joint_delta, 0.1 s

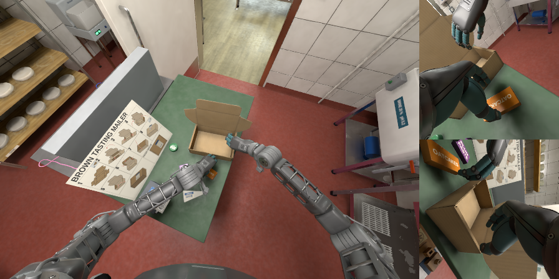R joints 16 41 -44 106 48 -30 -60, 529 -107 978, 67 4 -74, 7 99 11, 40, tips 15 19 124, 21 75 125, 4 74 125, -13 75 121. L joints 5 27 -50 117 6 -64 25, 377 22 927, 0 -1 -100, -84 54 -1, 69, tips 15 -5 124, 21 -89 125, 4 -89 125, -13 -89 121. Torso joints 522. Base. Head 5 66. Camera 219 5 1663, 41 3 -91, 8 -100 0

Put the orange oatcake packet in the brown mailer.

Rt500500500i500500500m500500500r500500500 L498499498493497507501498t500498500i500503500m500502500r500502500 B500500500
